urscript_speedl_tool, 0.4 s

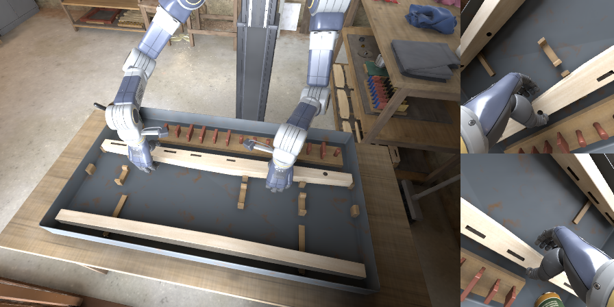R -270 673 495, 11 76 64, -14 65 -75, 56, tips 15 11 125, 21 82 125, 4 82 125, -13 83 122, -27 85 109. L 137 673 421, 11 76 64, 13 -65 75, 56, tips 15 -11 124, 21 -83 125, 4 -82 125, -13 -83 122, -28 -85 109. Base. Camera 744, -1 80 59, 100 1 0

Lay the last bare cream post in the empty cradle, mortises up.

speedl(in_tool([-0.001, -0.029, -0.122, -0.74, -0.01, 0.01]), a=5) # right
rq_move(129) # right
set_thumb([0.000, 0.010, 0.000]) # right
set_index([0.000, -0.013, 0.000]) # right
set_middle([0.000, -0.012, 0.000]) # right
set_ring([0.000, -0.013, 0.000]) # right
set_little([0.000, -0.012, 0.000]) # right
speedl(in_tool([0.000, 0.029, -0.121, 0.73, 0.00, 0.01]), a=5) # left
rq_move(130) # left
set_thumb([-0.001, -0.009, 0.000]) # left
set_index([-0.001, 0.010, -0.001]) # left
set_middle([0.000, 0.006, 0.000]) # left
set_ring([0.000, 0.014, 0.000]) # left
set_little([-0.002, 0.015, 0.000]) # left
set_base([0.000, 0.000, 0.000])
